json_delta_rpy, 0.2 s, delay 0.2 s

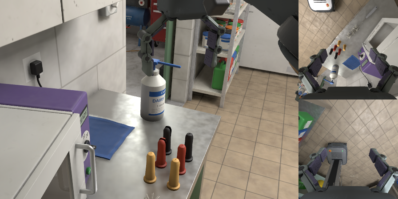R 641 -216 135, 0 0 -100, 0 -100 0, 106. L 395 459 439, 0 0 -100, 0 100 0, 106. Camera -42 702 650, 81 -35 -48, -38 -92 3

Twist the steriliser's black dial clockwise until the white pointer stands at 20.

{"right": {"position": {"x": -0.1, "y": -0.2, "z": -9.0}}, "left": {"position": {"x": -0.7, "y": 0.4, "z": -9.0}}}
